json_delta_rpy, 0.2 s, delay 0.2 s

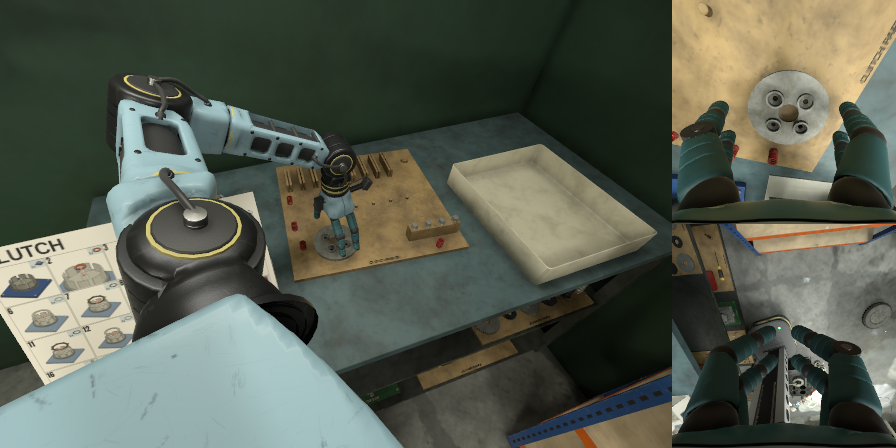R 434 -259 274, 0 0 -100, -30 -96 0, 15, tips 19 -16 131, 19 15 131, -19 16 131, -19 -16 131. L 351 490 57, 1 1 -100, -5 -100 -1, 112, tips 19 66 131, 19 -66 131, -19 -66 131, -19 66 131. Base. Head 58 49. Camera 93 67 640, 34 56 -75, 85 -52 0

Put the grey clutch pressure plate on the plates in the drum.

{"left": {"position": {"x": -0.3, "y": -0.2, "z": -0.4}}}
